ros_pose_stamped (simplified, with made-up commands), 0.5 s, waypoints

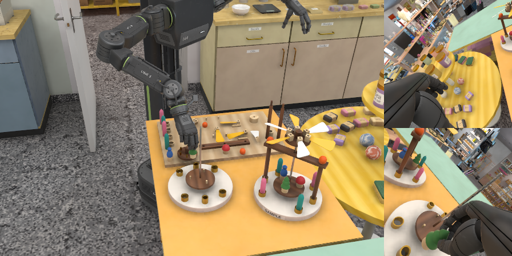R 544 -485 142, 8 -3 -100, 92 -38 8, 7, tips 12 29 104, 20 51 106, 5 45 104, -9 36 47, -18 35 43. L 549 147 401, 0 0 -100, -100 0 0, 81, tips 13 10 103, 18 -89 104, 3 -90 105, -11 -90 102, -24 -88 86. Base. Camera 1245 -1246 909, -56 61 -56, 74 67 -1
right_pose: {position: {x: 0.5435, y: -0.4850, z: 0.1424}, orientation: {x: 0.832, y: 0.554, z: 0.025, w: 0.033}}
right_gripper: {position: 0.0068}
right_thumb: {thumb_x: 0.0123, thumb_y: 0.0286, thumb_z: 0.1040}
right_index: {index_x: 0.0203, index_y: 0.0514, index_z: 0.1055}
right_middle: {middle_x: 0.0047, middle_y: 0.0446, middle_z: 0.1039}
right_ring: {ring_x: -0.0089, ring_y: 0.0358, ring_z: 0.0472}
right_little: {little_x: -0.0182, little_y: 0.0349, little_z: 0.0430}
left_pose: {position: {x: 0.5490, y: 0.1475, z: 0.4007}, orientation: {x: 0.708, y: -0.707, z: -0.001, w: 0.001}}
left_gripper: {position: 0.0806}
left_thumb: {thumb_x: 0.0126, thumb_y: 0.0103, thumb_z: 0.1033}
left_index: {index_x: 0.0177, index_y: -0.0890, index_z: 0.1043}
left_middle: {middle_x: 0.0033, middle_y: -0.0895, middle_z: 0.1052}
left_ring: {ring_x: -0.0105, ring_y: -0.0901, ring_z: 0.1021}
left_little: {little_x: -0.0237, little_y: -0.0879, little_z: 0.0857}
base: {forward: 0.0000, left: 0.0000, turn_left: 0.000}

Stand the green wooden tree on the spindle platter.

right_pose: {position: {x: 0.5877, y: -0.5387, z: 0.1207}, orientation: {x: 0.840, y: 0.541, z: 0.025, w: 0.039}}
right_gripper: {position: 0.0000}
right_thumb: {thumb_x: 0.0133, thumb_y: 0.0380, thumb_z: 0.1009}
right_index: {index_x: 0.0186, index_y: 0.0443, index_z: 0.1031}
right_middle: {middle_x: 0.0046, middle_y: 0.0425, middle_z: 0.1023}
right_ring: {ring_x: -0.0090, ring_y: 0.0360, ring_z: 0.0469}
right_little: {little_x: -0.0177, little_y: 0.0339, little_z: 0.0439}
left_pose: {position: {x: 0.5496, y: 0.1474, z: 0.4005}, orientation: {x: 0.708, y: -0.706, z: -0.001, w: 0.001}}
base: {forward: 0.0002, left: -0.0004, turn_left: 0.001}
